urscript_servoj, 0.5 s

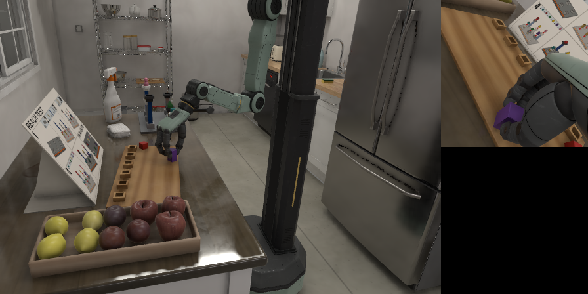R joints -30 -1 113 -1 -71 1, 506 266 962, 6 4 -100, 87 48 7, 23, tips 19 32 149, 31 72 151, 8 76 149, -13 49 79. Torso joints 780. Base. Camera 609 1398 1462, -23 -89 -39, -97 23 4
servoj([-0.5231, -0.0134, 1.9757, -0.0113, -1.2451, 0.0179])
rq_move(205)
set_thumb([0.019, 0.032, 0.149])
set_index([0.031, 0.072, 0.151])
set_middle([0.008, 0.076, 0.149])
set_ring([-0.013, 0.049, 0.079])
set_torso([0.780])
set_base([0.000, 0.000, 0.0000])

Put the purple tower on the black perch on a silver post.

servoj([-0.5083, 0.0051, 2.0593, -0.0039, -1.3467, 0.0074])
rq_move(240)
set_thumb([0.020, 0.045, 0.146])
set_index([0.030, 0.064, 0.148])
set_middle([0.008, 0.071, 0.148])
set_ring([-0.013, 0.049, 0.072])
set_base([0.000, 0.000, -0.0005])
